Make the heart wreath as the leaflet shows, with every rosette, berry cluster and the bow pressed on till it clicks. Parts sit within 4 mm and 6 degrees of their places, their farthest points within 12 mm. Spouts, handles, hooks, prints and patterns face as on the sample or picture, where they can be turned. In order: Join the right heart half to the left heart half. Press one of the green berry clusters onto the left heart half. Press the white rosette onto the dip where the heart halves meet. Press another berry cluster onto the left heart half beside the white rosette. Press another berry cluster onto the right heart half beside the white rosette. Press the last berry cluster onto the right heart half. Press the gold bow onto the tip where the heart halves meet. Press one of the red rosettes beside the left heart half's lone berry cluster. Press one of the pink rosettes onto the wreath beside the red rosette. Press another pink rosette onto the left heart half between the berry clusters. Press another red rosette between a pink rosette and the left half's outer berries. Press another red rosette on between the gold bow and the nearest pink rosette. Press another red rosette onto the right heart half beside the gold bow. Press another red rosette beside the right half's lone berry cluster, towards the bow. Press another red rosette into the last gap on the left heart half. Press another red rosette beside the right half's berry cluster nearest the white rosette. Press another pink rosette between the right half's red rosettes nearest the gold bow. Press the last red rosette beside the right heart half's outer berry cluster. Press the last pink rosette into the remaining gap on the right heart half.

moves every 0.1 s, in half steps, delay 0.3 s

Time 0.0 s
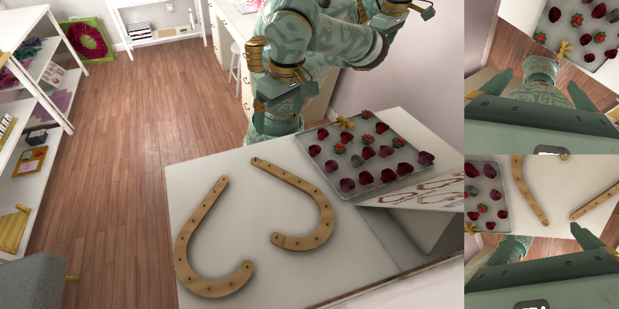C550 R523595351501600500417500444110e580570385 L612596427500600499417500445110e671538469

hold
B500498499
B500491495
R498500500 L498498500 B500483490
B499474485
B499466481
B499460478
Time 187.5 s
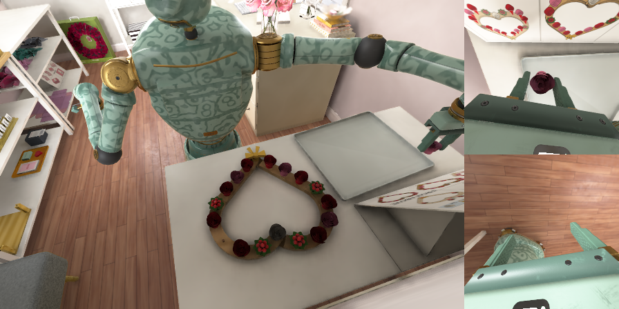C550 R336678452490598516450481584110e371655384 L638632354501600499400501494046e602586416

L396502462500492502500e496490484
L395502460500492502500e493486479
L395500460499490502500
L396500462500490502500
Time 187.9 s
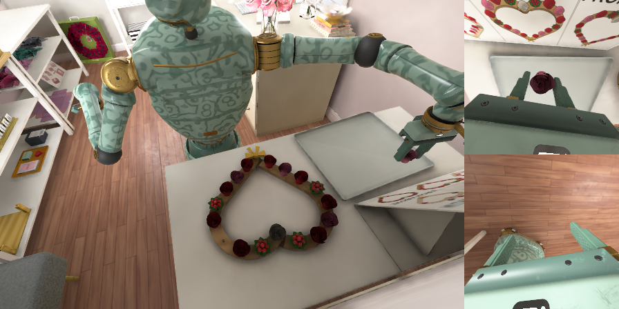C550 R336678452490598516450481584110e371655384 L616631345501600500401501487046e602586417

L397502460500492502500
L397500460500492500500
L398498461500492500500
L398498461499492502500
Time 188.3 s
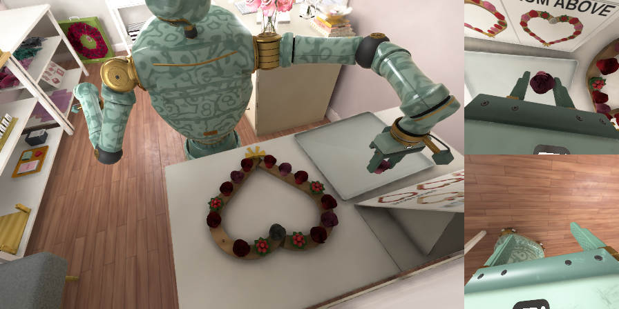C550 R336678452490598516450481584110e372655385 L593631337501600500402501480046e600583410

L398500461499492502500
L400500461500492500500
L400498461500492500500
L400498461498492500500
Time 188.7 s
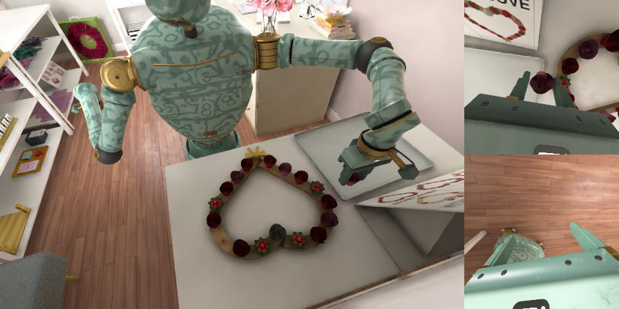C550 R336678452490598516450481584110e372655385 L571631328500600500403500474046e595581399

L400498461498492500500
L400498461498492500500
L400500461500492500500
L400500461500492500500
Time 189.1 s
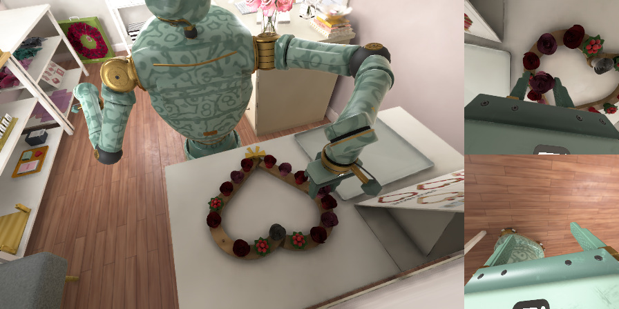C550 R336678452490598516450481584110e372655385 L548631320501600500405501468046e585578385

L400498461498492500500
L400498461498492500500
L400498461498492500500
L400498461498492500500
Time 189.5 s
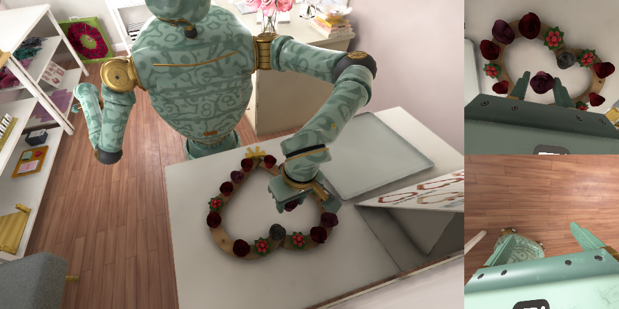C550 R336678452490598516450481584110e372655385 L526631311501600500407501462046e570576371

L400498461498492500500
L402500462498492500500
L413502466498494500500
L431506472498494500500
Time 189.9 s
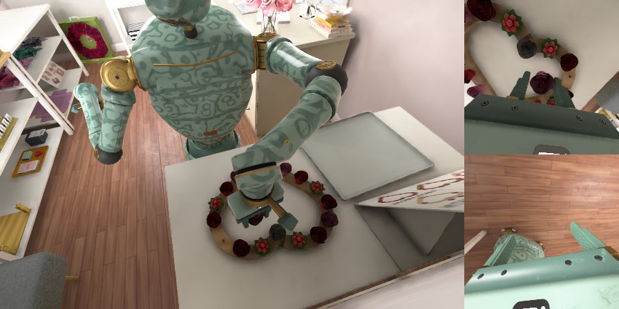C550 R336678452490598516450481584110e372655385 L503631303501600500410501456046e550575361

L461514483
L486518493
L500512500
L502504501
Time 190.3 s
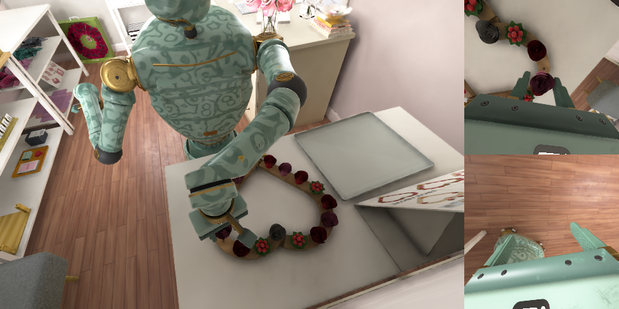C550 R336678452490598516450481584110e372655385 L485633296501600501412501452046e528578356

hold
hold
hold
hold
hold
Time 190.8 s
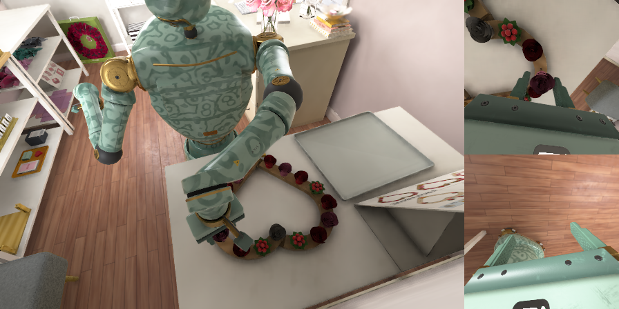C550 R336678452490598516450481584110e372655385 L485635296500600500412500452046e525580356

hold
L502498501
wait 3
L497518505
L496538507
L497542505499500502500e509514496
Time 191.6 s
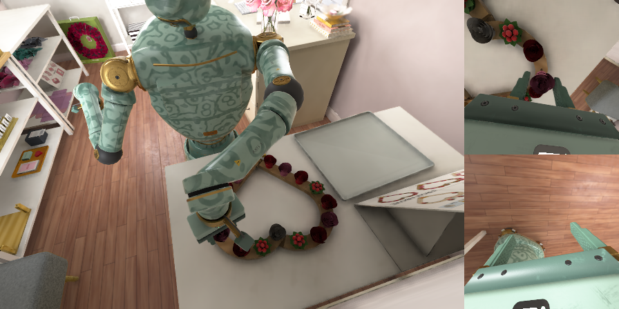C550 R336678452490598516450481584110e372655385 L485635296500600500412500452046e526580356

L499536504
L500526502
L502520500
L500520500
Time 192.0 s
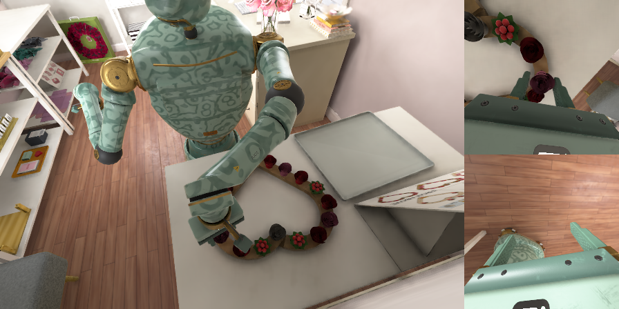C550 R336678452490598516450481584110e372655385 L484642297500600500412500452046e527583356

L500524502
L500516502
hold
hold
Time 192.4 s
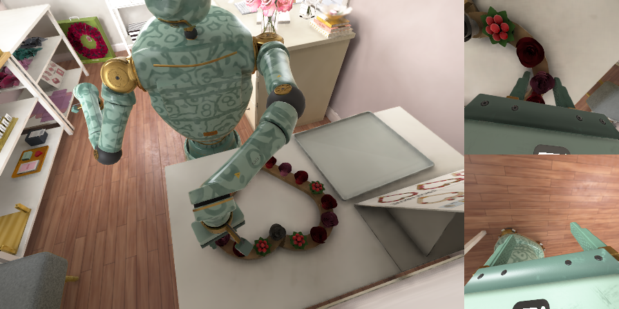C550 R336678452490598516450481585110e371655385 L484647297499600499412499452046e528585355

L500506502501502498513
L500500502502502500517
L500494500500500500500
L500490500
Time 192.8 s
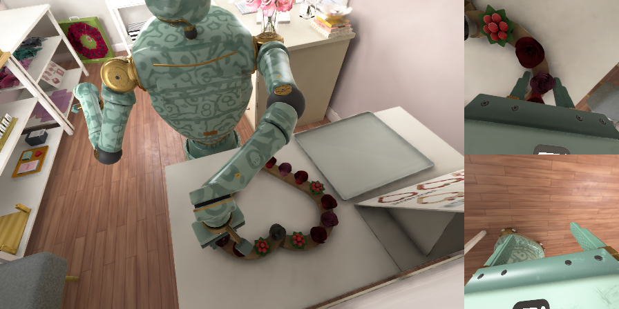C550 R336678452490598516450481585110e372655385 L484647297499600499412499452046e528586355

L500486502
L500474502
L502450501
L503426503
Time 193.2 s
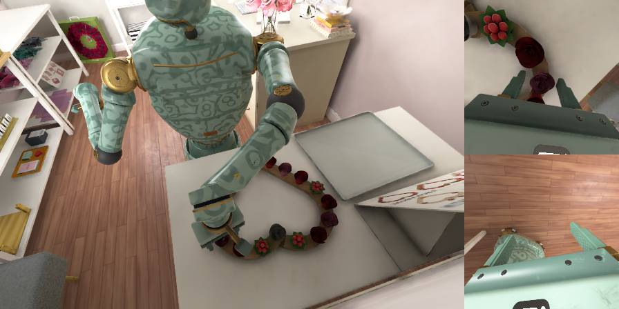C550 R336678452490598516450481585110e371655385 L484647297500600499412499452063e527585355

L507412513
L514406523
L526412539
L534424555
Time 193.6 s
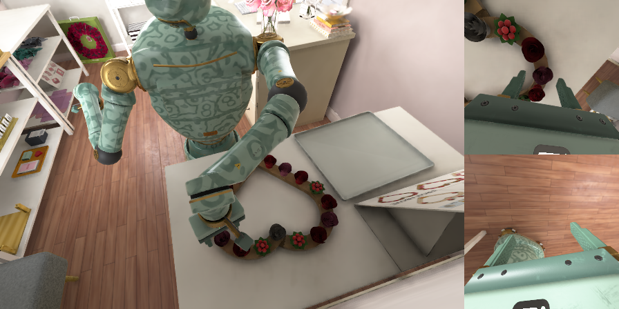C550 R336678452490598516450481585110e371655385 L485637297500600499412499452063e528580356

L544444569
L550462576
L547478573
L538490563
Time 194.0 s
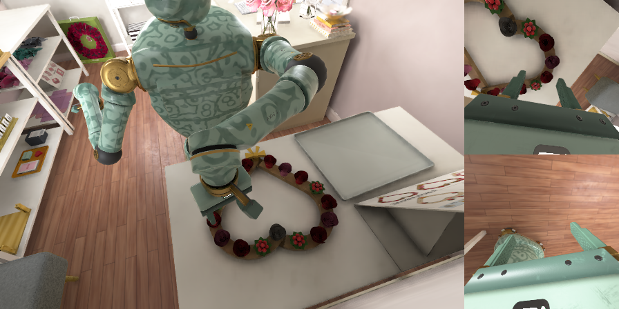C550 R336678452490598516450481584110e371655385 L490618305500600499412499452063e539567360

L527498543
L517502527
L510502514
L503500505
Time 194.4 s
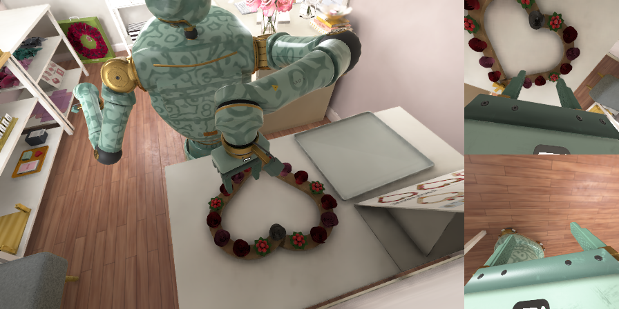C550 R336678452490598516450481585110e371655385 L499612319500600498412499452063e556561368

hold
hold
hold
hold
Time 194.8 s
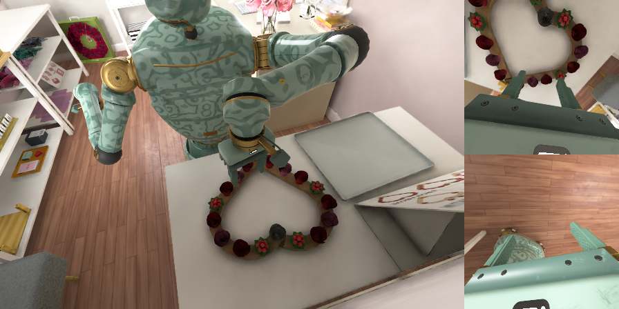C550 R336678452490598516450481585110e371655385 L502612324500600499412499452063e559560369

hold
hold
hold
hold
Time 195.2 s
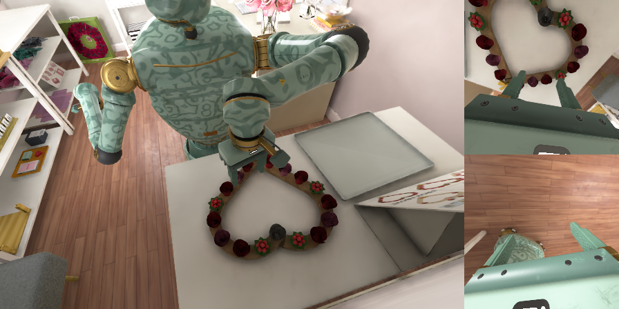C550 R336678452490598516450481584110e371655385 L502612324500600499412500452063e559560369

hold
hold
hold
hold
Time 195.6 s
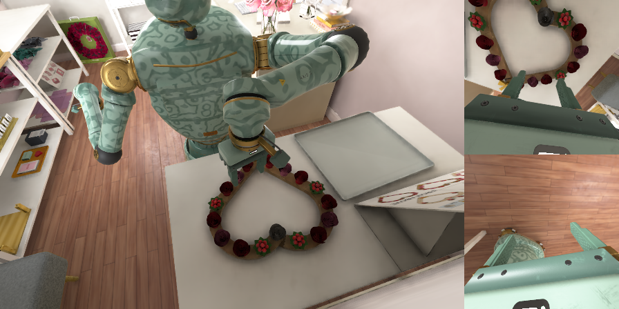C550 R336678452490598516450481584110e371655385 L502612324500600499412500452063e559560369

done
